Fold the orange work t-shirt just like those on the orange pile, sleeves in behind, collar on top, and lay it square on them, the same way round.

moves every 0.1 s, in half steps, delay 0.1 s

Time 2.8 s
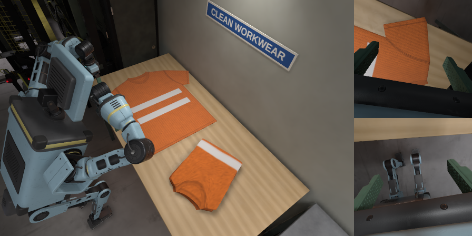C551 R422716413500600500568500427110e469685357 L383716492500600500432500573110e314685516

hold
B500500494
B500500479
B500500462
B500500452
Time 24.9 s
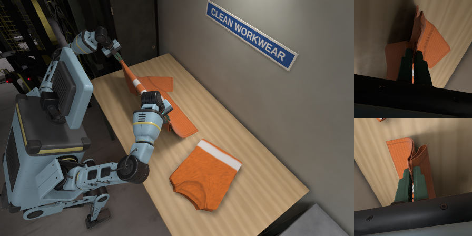C551 R494718422531593520423537449004e465688337 L408718549531593521577462552005e324703527

hold
hold
hold
hold
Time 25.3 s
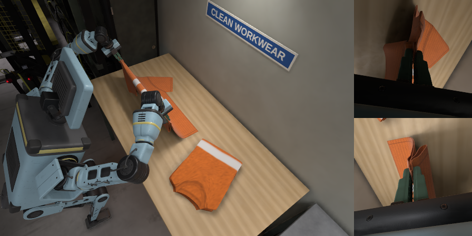C551 R494718422531593520423537449004e465688337 L408718549531593521577462552005e324703527

hold
hold
hold
hold
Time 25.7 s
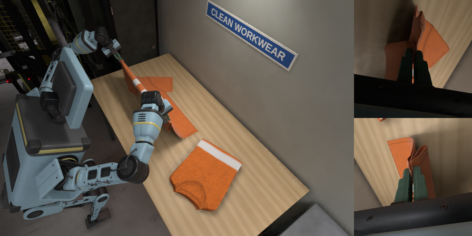C551 R494718422531593520423537449004e465688337 L408718549531593521577463552005e324703527

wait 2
R500490500502500496500 L500490500501500497500
R501480502504500495500 L500480500504500495500
R503470501505500493500 L500468500505500493500
R502462499506500490500e499498498 L501462502507500491500
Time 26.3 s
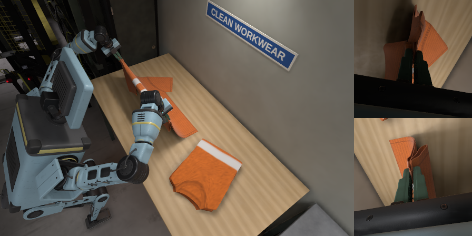C551 R494715422533592522423540449004e465687337 L409715549533592523576460551005e324702526

R499454498507500489500e501504495 L501454502507500489500
R499450498509500488500 L500448500509500488500
R499442498510500485500 L497440499510500485500
R498436497509500483500e494490494 L496436498510500485500
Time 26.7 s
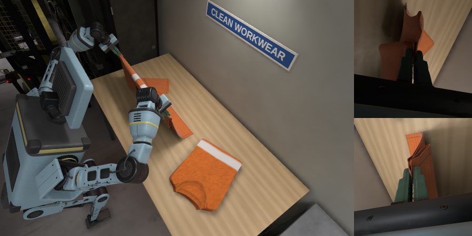C551 R494705422541587527427549452004e464686336 L409705549540587528573451548005e323699526

R498430497510500482500e496494498 L495430499510500482500
R497428495513500483500 L495426499512500481500
R494422494512500481500 L494420497512500481500
R490416492512500481500e494486501 L491416493513500483500
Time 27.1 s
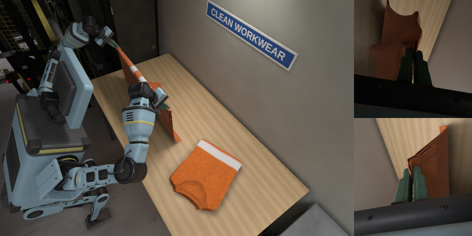C551 R494690421551579534434562456004e462683334 L408689549551579534566438544005e321696524

R487412489510500482500e491484505 L485412490511500484500
R483410487510502482500 L480410489511500484500
R475406485510502482500e483472503 L475408485510500482500
R470406480511500484500e487476505 L470406480510500482500e507480491
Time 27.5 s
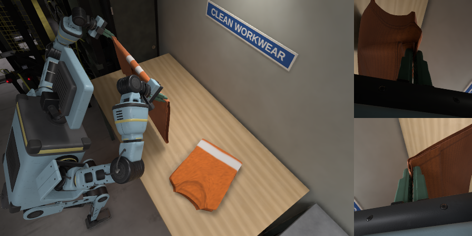C551 R490670419561568540443573462004e460679335 L404670547560569540557427538005e321690522

R469414479511500484500 L469412479511500484500e512482493
R470422480510500482500 L470424480511500484500
R470432480510500485500 L470434480510500485500
R470442480507500489500e488484500 L468442481507500489500
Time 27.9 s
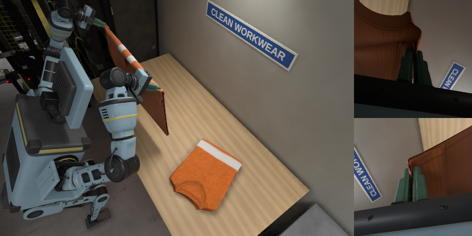C551 R484652415568557545452582468004e456673334 L398652542568558545548418532004e321686520

R472452479507500491500e492490507 L471452482507500491500e507486496
R475460482505502493500e491488505 L474458483505500493500
R475464482505500493500 L477464484503500494500
R474466483503500494500 L474466483504498495500
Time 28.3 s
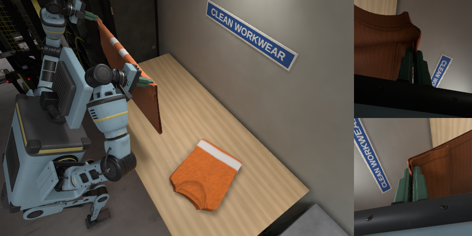C551 R478642410572551548457586472004e454671335 L392642538572552547543414528004e321683519

R474470483503500494500e492490502 L474472483504498495500
R478478485504500495500e497494506 L478478485504500495500
R484484489502500496500e499498503 L482484490504500495500
R485488490502502496500e498498501 L485486490502500496500
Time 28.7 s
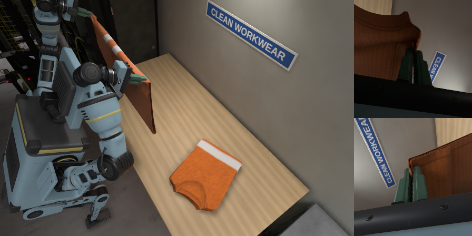C551 R472636407573547549461588474004e453669335 L386636535573548549540412526004e319681518

R488492491502502496500 L486490492502500496500
R490494492 L489494493
R494496494501500497500
hold
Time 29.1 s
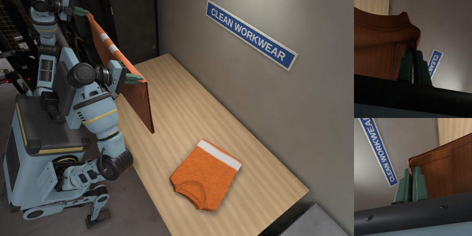C551 R470634405574545549462589475004e452669334 L384634533574546549538411525004e318681518

hold
hold
hold
hold
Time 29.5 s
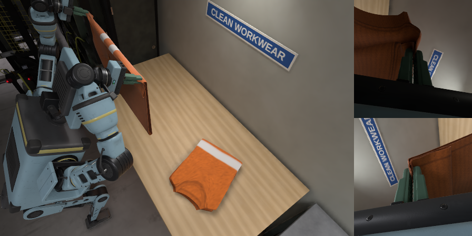C551 R470634405575545549463589475004e452669334 L384634533574546549538411525004e318681518

R500500500
R501504502500500500500 L498504501
R501510502 L498510501
R503516501499500503500 L501516502
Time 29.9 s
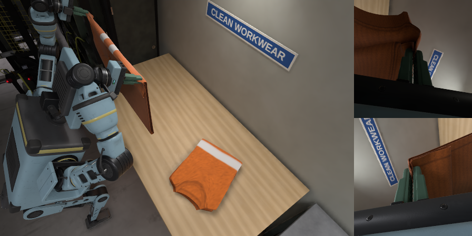C551 R470635405574545549462589475004e453669334 L384635533574546549538411525004e318682518

R504520502 L504520502498500501500
R506524503499500503500 L505524504
R507528505 L507528505498500501500
R510532508497500502500 L510532508498500504500
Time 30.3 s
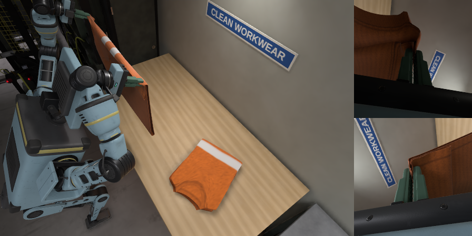C551 R471640406573547549461588474004e455672333 L384640534574547549539412526004e317685520

R514536508498500504500 L512536509498500504500
R517540509498500504500 L516540511498500504500
R519546512498500504500 L517544513498500504500
R525548518498500504500 L523548516498500504500
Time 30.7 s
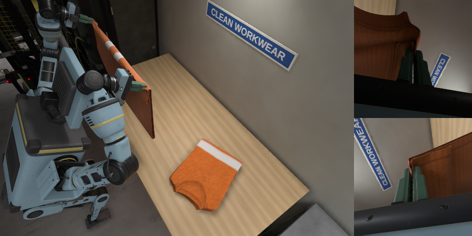C551 R474648408572550548458587472004e458677333 L388648536572550548542413528004e316690522

R531552521497500506500 L531552521496500505500
R540556525497500506500 L540556528496500505500e501522509
R548558530496500505500 L546558531496500505500e502522508
R552558534496500505500 L551558535496500505500
